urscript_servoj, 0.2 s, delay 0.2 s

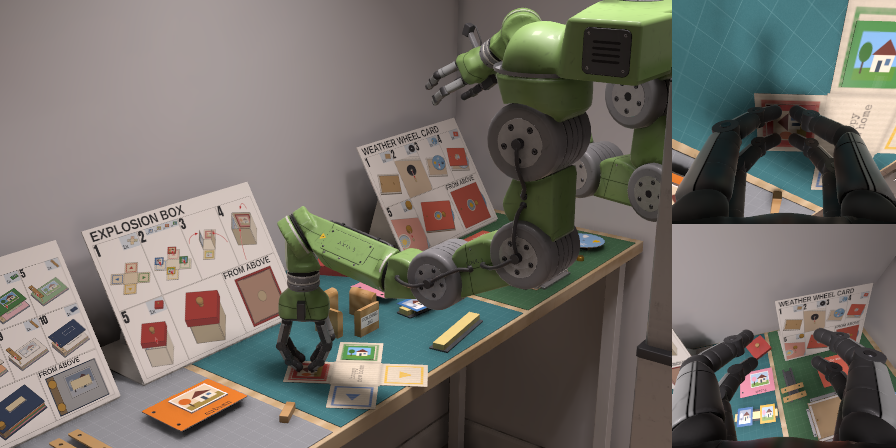R joints 17 -19 96 70 39 -112 125, 582 -339 440, 79 -20 -58, -24 -97 0, 66, tips 19 -41 146, 18 41 146, -18 41 146, -18 -41 147. L joints 0 -1 52 47 41 -121 76, 539 195 20, -1 0 -100, -83 -56 0, 8, tips 19 13 146, 18 -10 145, -18 -11 145, -18 14 146. Torso joints 729. Base. Camera -547 1414 833, 60 -73 -32, -77 -63 -1
servoj([0.2956, -0.3377, 1.6830, 1.2143, 0.6800, -1.9581, 2.1840]) # right
rq_move(121) # right
set_thumb([0.019, -0.041, 0.146]) # right
set_index([0.018, 0.041, 0.146]) # right
set_middle([-0.018, 0.041, 0.146]) # right
set_ring([-0.018, -0.041, 0.147]) # right
servoj([-0.0080, -0.0163, 0.9091, 0.8127, 0.7225, -2.1153, 1.3251]) # left
rq_move(239) # left
set_thumb([0.019, 0.013, 0.146]) # left
set_index([0.018, -0.010, 0.145]) # left
set_middle([-0.018, -0.011, 0.145]) # left
set_ring([-0.018, 0.014, 0.146]) # left
set_torso([0.729])
set_base([0.000, 0.000, 0.0000])

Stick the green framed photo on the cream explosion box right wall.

servoj([0.2947, -0.3361, 1.6825, 1.2125, 0.6794, -1.9577, 2.1848]) # right
rq_move(120) # right
set_thumb([0.019, -0.042, 0.147]) # right
set_index([0.018, 0.041, 0.147]) # right
set_middle([-0.018, 0.042, 0.146]) # right
servoj([0.0151, -0.0580, 0.9176, 0.8419, 0.7178, -2.1068, 1.2966]) # left
rq_move(230) # left
set_thumb([0.019, 0.014, 0.147]) # left
set_index([0.018, -0.014, 0.146]) # left
set_middle([-0.018, -0.014, 0.146]) # left
